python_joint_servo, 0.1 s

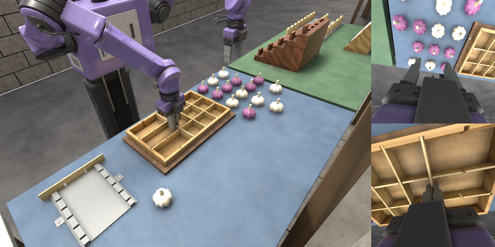R joints 124 6 41 103 -43 -53 81, 449 -37 38, 2 0 -100, 2 -100 0, 8. L joints 165 24 -2 116 -14 -59 28, 442 328 172, 0 0 -100, 2 -100 0, 60. Torso joints 710. Base. Camera 933 -426 582, -55 51 -66, 71 70 -5
right.servo_j([2.162, 0.107, 0.711, 1.799, -0.752, -0.917, 1.413])
right.gripper.move(0.008)
left.servo_j([2.877, 0.425, -0.037, 2.020, -0.245, -1.037, 0.486])
left.gripper.move(0.060)
torso.move(0.710)
base.move(0.000, 0.000, 0.000)

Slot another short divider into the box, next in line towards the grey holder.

right.servo_j([2.164, 0.106, 0.707, 1.797, -0.760, -0.910, 1.412])
right.gripper.move(0.022)
